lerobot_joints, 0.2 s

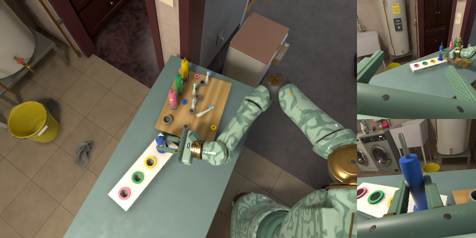R joints 70 62 -86 119 6 -75 -61, 597 -303 969, 97 -11 -22, -12 -99 0, 26. L joints 15 62 24 136 -89 53 -42, 427 233 1208, 60 -79 -7, -78 -57 -28, 110. Torso joints 291. Base. Camera 487 -94 1781, 7 -35 -93, -99 -11 -3
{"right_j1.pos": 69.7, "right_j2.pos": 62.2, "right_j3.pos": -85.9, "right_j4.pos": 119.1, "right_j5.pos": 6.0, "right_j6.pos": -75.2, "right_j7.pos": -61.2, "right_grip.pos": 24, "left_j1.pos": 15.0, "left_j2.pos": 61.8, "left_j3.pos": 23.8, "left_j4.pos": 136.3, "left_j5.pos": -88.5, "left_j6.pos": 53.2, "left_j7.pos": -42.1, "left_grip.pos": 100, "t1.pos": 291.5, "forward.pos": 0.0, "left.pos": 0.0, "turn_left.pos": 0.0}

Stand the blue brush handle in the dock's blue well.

{"right_j1.pos": 69.0, "right_j2.pos": 61.7, "right_j3.pos": -86.1, "right_j4.pos": 118.4, "right_j5.pos": 4.9, "right_j6.pos": -75.2, "right_j7.pos": -60.5, "right_grip.pos": 0, "left_j1.pos": 15.0, "left_j2.pos": 61.8, "left_j3.pos": 23.9, "left_j4.pos": 136.3, "left_j5.pos": -88.5, "left_j6.pos": 53.2, "left_j7.pos": -42.1, "left_grip.pos": 100, "t1.pos": 291.5, "forward.pos": -0.1, "left.pos": 0.0, "turn_left.pos": 0.0}
